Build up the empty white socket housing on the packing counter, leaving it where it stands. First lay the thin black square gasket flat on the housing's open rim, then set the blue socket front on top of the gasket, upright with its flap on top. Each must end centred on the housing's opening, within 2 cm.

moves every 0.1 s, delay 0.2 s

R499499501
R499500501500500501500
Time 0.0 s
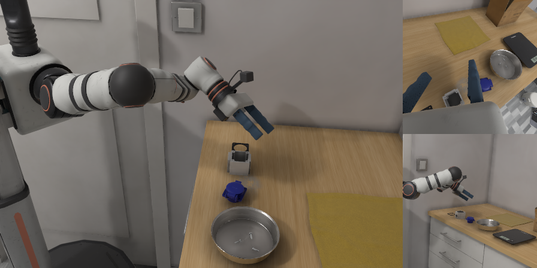C534 R535636447565550443458461418096e465588423

R499505502500499505500
R499512505501496511500
R497518510503494517500
R495522514506493522500
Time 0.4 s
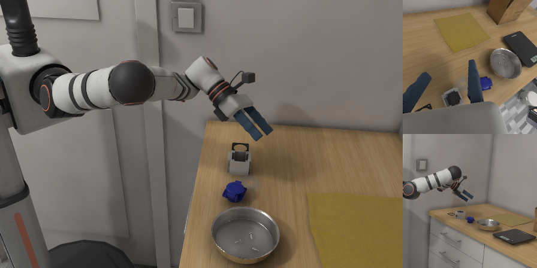C534 R535639448562556445464458417096e465587424

R492523521509491524500
R490520528513490523500
R490515535517490520500
R492508541520490515500
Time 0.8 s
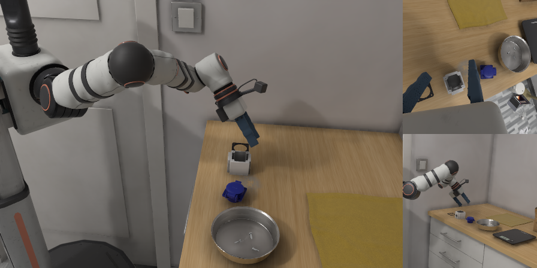C534 R533649456545580461490461408096e464578432

R495501544520490510500
R498496541519491505500
R500494535516494502500
R501494525512496501500
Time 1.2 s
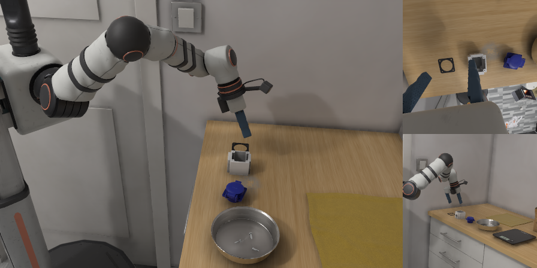C534 R531650474534594492509489401096e461570442

R501495514507498500500
hold
R499499501
hold
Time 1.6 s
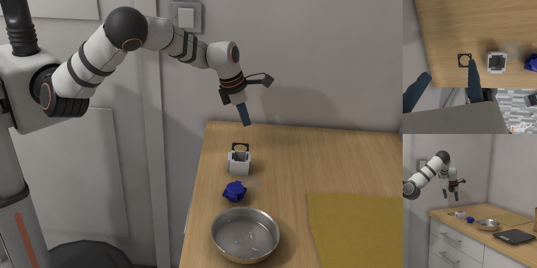C534 R532649481534594504512500401096e460568445

hold
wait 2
R498499500
hold
R498499501
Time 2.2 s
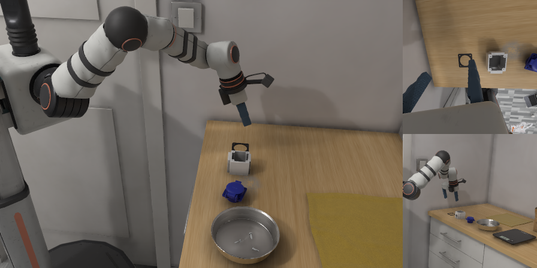C534 R531649481534594504512500401096e460568445

hold
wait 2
R499502500e501504497
R499509500e500511497
R499517500e501519498
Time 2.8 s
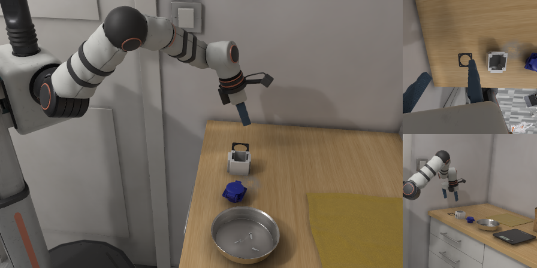C534 R531649482534594504512500401096e460569445

R499524500e502523498
R499524501e502523498
R499522501e501522498
R498520500e500521498
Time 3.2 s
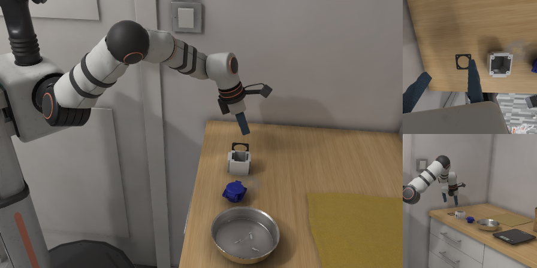C534 R531659481534594504512500401096e461577444

R498518500e500521498
R499514501e498519500
Re498511501
hold
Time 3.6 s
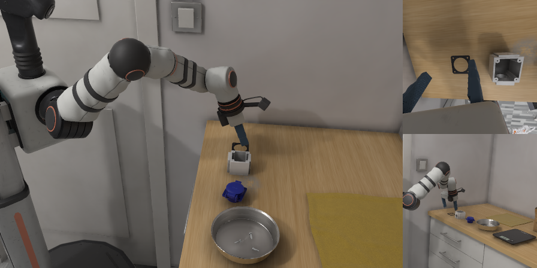C534 R531667481534594504512500401096e461586445

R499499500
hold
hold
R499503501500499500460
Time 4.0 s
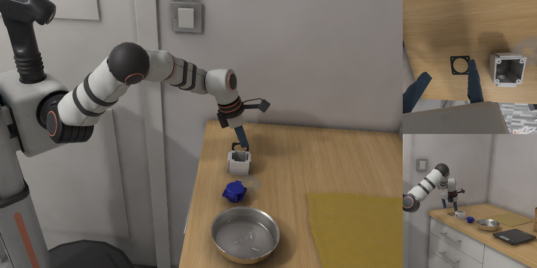C534 R531667481534594504512500401096e460587445

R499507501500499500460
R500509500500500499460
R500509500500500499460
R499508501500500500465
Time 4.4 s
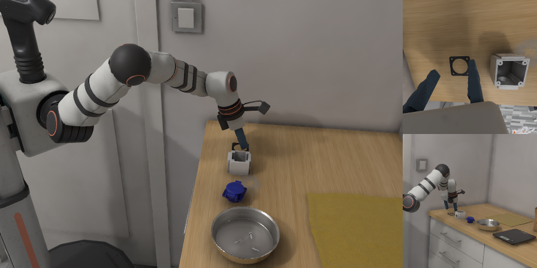C534 R531670481534594504513500401056e461588444

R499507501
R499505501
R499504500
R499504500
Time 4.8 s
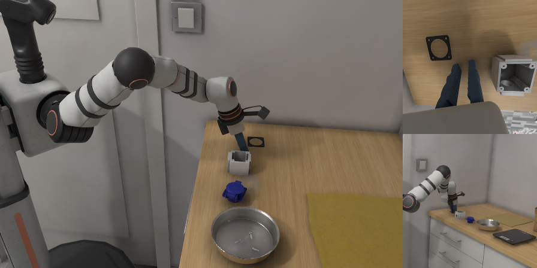C534 R532673482534594504513500401021e463590444

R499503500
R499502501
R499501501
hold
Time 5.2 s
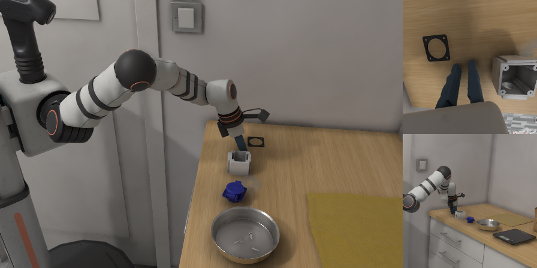C534 R532675481534594504513500401021e463590444

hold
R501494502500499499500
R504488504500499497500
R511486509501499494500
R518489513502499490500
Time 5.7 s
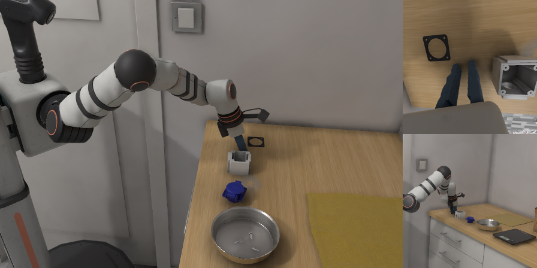C534 R532673482535593505514500401021e463589444

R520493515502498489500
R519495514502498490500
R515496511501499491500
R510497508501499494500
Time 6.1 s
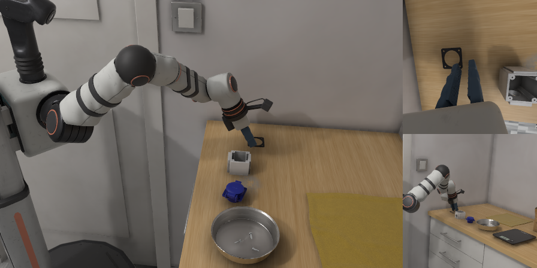C534 R540669487547588507516500401021e464590448

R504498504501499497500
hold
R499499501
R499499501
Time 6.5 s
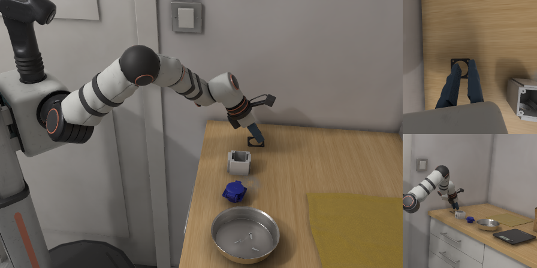C534 R544668490553584509516500401021e465590449

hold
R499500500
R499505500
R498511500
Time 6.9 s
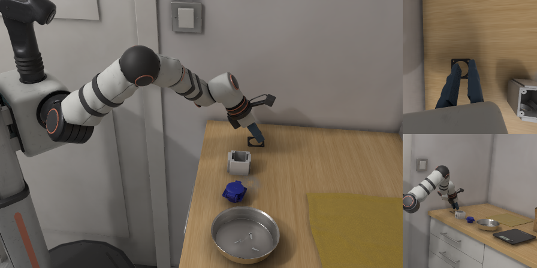C534 R544668490554584509517500401021e465590449

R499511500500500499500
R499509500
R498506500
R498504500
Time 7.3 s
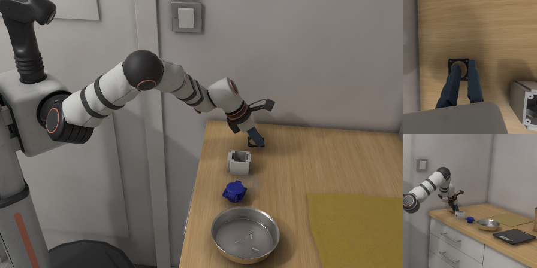C534 R544673490554584509517500401021e467593448

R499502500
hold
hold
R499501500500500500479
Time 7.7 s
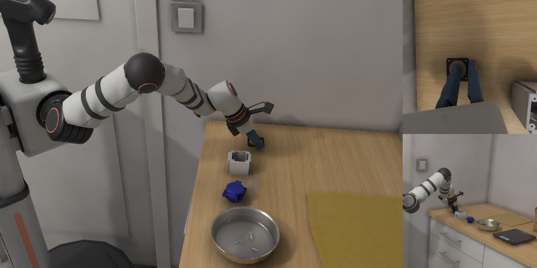C534 R544674490554584509517500401021e468594448

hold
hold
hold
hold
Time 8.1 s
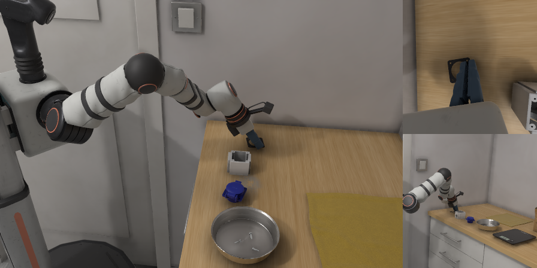C534 R544674490554583509517500401003e468594447

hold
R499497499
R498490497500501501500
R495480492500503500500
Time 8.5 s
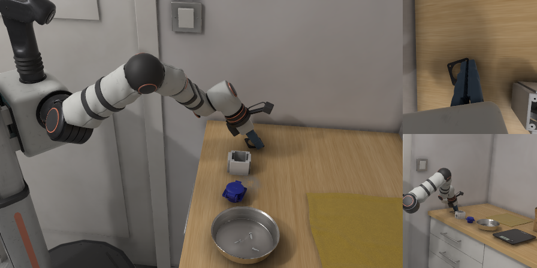C534 R544674490554584509517500401003e467594447

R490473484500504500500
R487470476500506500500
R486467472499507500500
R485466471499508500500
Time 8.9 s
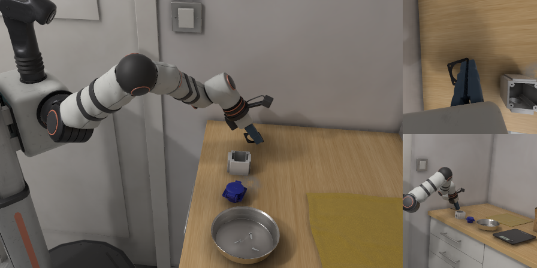C534 R541663483555583507511501401003e462592437

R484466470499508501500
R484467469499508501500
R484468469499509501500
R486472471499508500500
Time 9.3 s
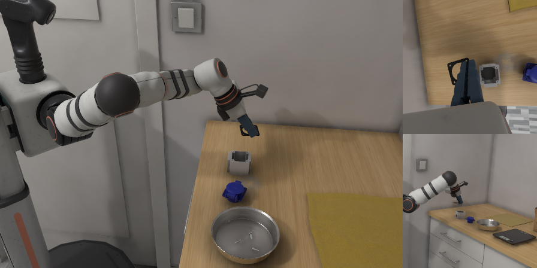C534 R534648470555583501501501400003e455597421

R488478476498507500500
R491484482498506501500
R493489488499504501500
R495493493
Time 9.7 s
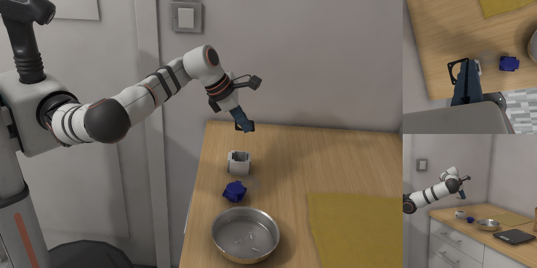C534 R529638459554584495491500400003e452603413

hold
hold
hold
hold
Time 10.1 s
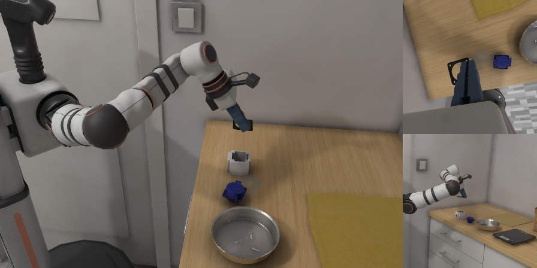C534 R528637457554584494489500401003e452605412

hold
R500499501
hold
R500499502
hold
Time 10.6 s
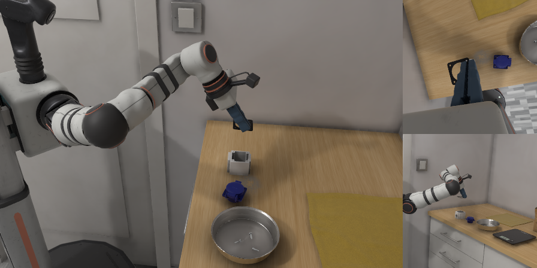C534 R528637457554584494489500401003e452605412

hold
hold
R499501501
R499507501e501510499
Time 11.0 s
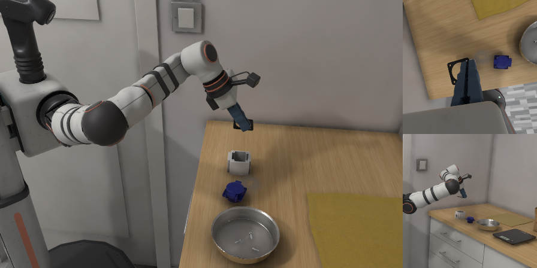C534 R528637457554584494489500401003e452604412

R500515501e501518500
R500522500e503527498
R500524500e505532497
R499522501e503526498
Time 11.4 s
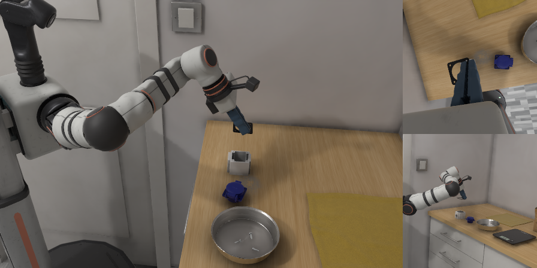C534 R528642457554584494489500401003e453611412

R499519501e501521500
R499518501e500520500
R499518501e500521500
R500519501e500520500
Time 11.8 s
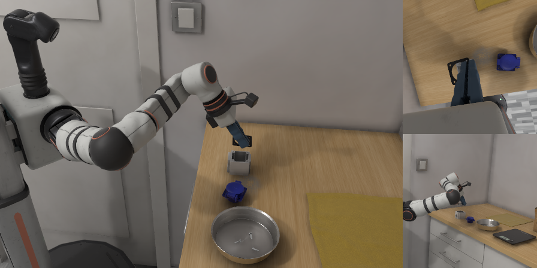C534 R528652457554584494489500401003e453622411

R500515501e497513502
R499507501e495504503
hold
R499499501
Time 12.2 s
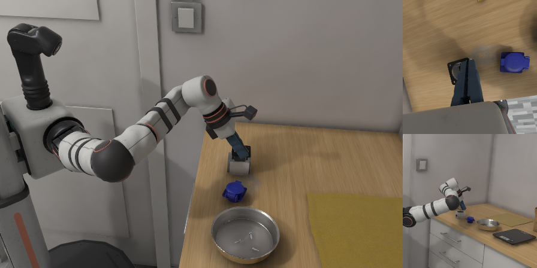C534 R528659457554584494489500401003e452627412

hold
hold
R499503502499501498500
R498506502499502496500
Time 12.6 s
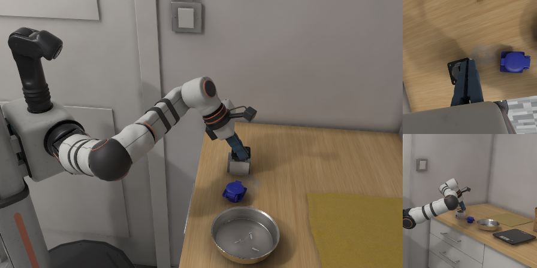C534 R528659457554584494489500401003e452626412

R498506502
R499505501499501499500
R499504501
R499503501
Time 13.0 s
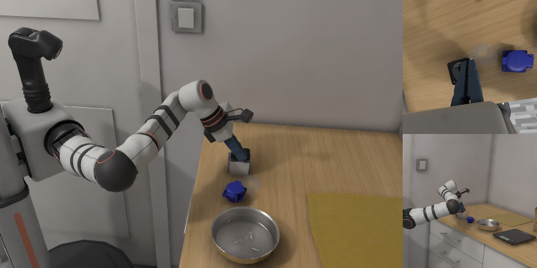C534 R528661458557582492487500401003e455633410

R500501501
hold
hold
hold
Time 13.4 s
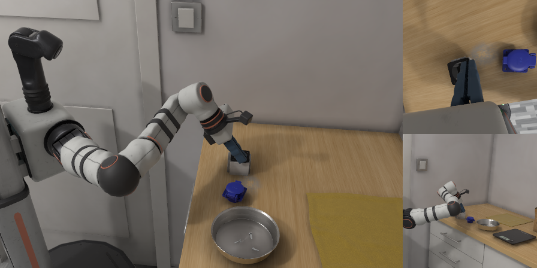C534 R528662458557582491487499401003e456635410

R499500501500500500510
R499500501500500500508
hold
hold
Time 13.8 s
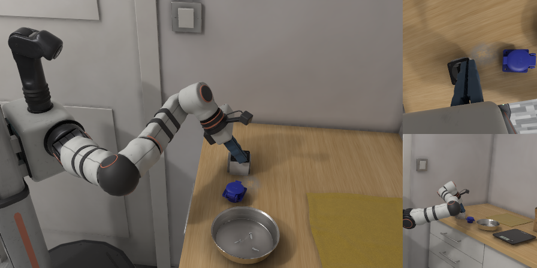C534 R528662458557582492487499401006e456635410

hold
hold
R499496500500501500540
R498489498500502502540
R496487495501505504540
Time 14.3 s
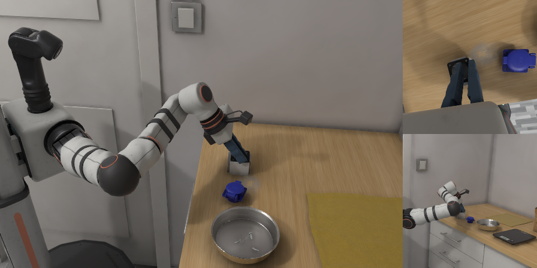C534 R528662458557582491486499401014e455634410

R494490492501510507539
R493496490502512509500
R493498490502512509500
R493499489501512509500
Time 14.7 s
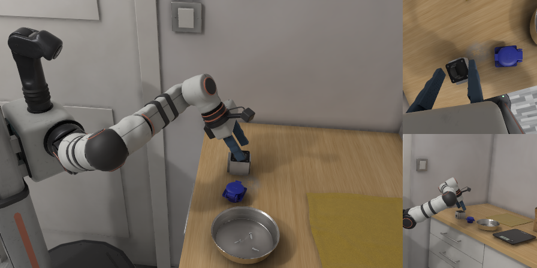C534 R526658454547587486474499404060e449619416

R492499489501512508500
R492500490501512508500
R492500489501513509500
R493499492504520505500
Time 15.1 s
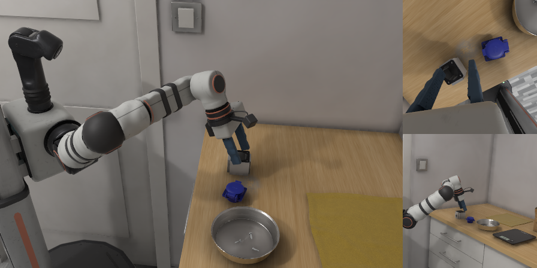C534 R523658449532593481457496410060e449613421

R496499497508531497500
R498500500510540492500
R499500501510543491500
R500499501510543491500
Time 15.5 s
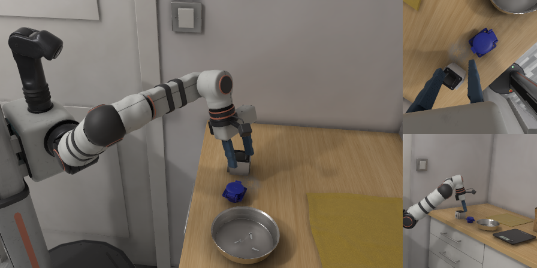C534 R521658446524595479422506438060e449612423

R500499501510542491500
R497501498507535494500
R494502492501524501500
R492503489498517507500
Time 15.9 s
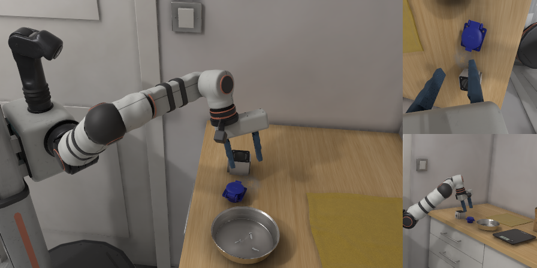C534 R521659446522595478402522497060e449612424

R491504488497515509500
R491504488497514509500
R491504488497514509500
R491503488497513509500
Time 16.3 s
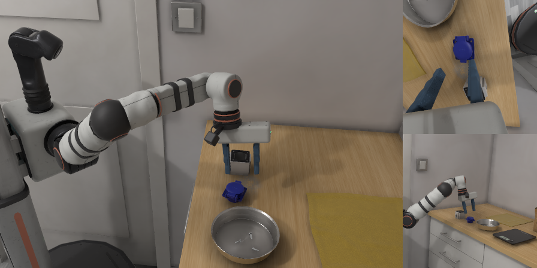C534 R517661441504596473403510521060e452611427

R491502489497513508500
R493502492497510506500
hold
hold
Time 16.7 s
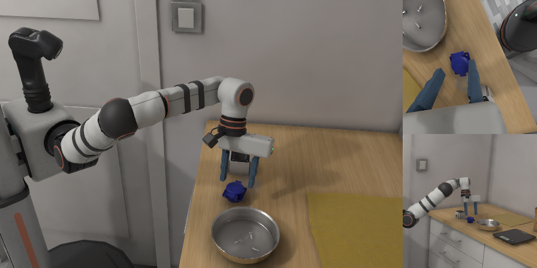C534 R514662436488595470408500539060e456612430

hold
R499506501
R499513501
R499513500
